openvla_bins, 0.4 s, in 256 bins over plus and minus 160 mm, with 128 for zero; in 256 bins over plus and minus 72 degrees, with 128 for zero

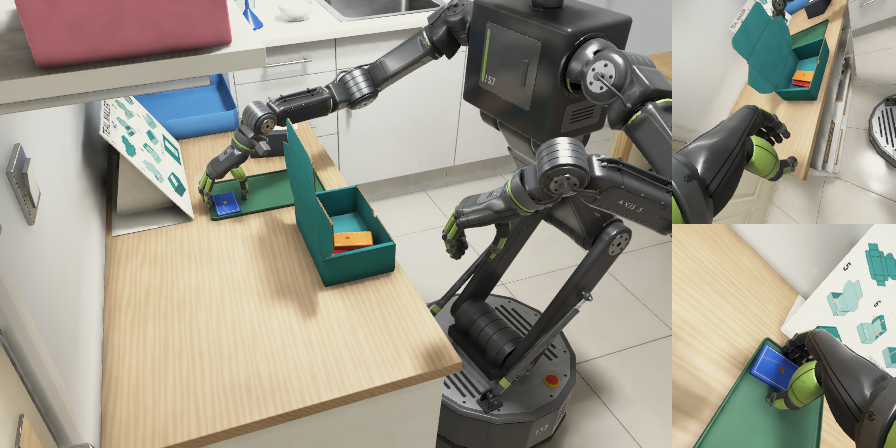R -271 -62 1404, 1 81 59, -94 21 -27, 68, tips 15 6 124, 21 92 125, 4 88 125, -13 89 121, -27 88 109. L 237 42 950, 4 81 59, 87 26 -41, 31, tips 15 -24 124, 21 -70 126, 4 -70 125, -12 -70 122, -27 -72 110. Base. Camera 1589, -3 -81 -59

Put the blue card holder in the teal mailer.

128 128 128 128 128 128 156 128 132 128 128 126 128 128 127 128 128 123 128 128 125 128 128 128 128 128 128 128 82 128 128 128 128 128 128 128 128 128 128 128 128 128 128 128 128 128 128
